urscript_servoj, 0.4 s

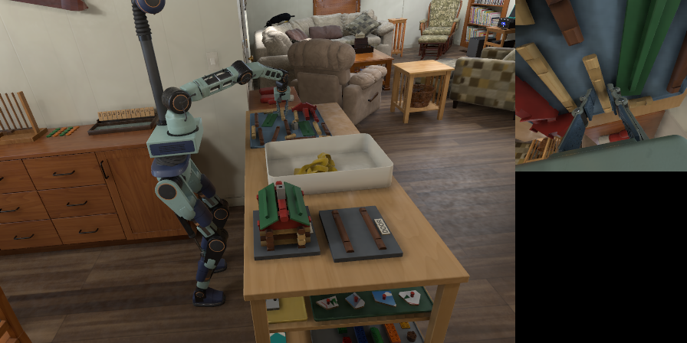R joints -31 78 32 39 -17 52 -44, 557 561 38, 1 39 -92, -100 4 0, 30. Torso joints 388. Base. Camera 368 -1489 764, 0 87 -49, 99 -5 -9
servoj([-0.5374, 1.3530, 0.5615, 0.6790, -0.2949, 0.9062, -0.7725])
rq_move(200)
set_torso([0.388])
set_base([0.000, 0.000, 0.0000])

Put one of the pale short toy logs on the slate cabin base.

servoj([-0.5497, 1.3770, 0.5594, 0.6484, -0.2958, 0.9076, -0.7761])
